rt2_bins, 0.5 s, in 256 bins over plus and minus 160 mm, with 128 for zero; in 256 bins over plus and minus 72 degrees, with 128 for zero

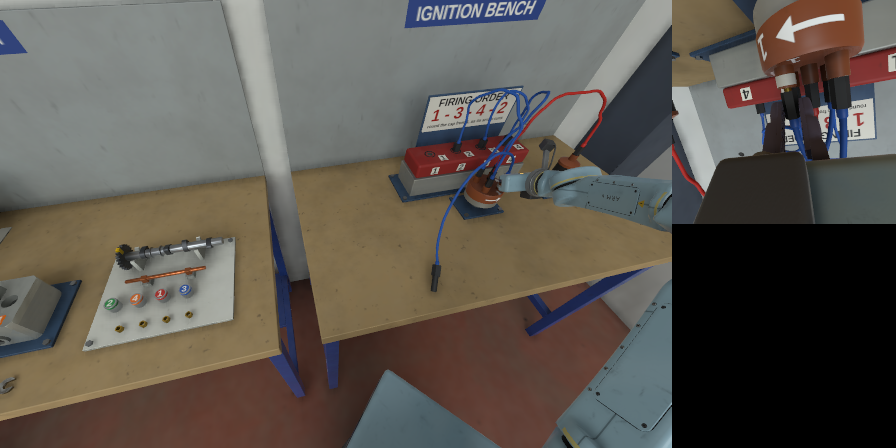R 772 149 137, 62 56 -56, -66 75 1, 15. Base. Camera 2 228 630, 54 37 -76, 56 -83 0

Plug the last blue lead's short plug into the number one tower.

0 128 129 126 128 129 128 255 128 128 128
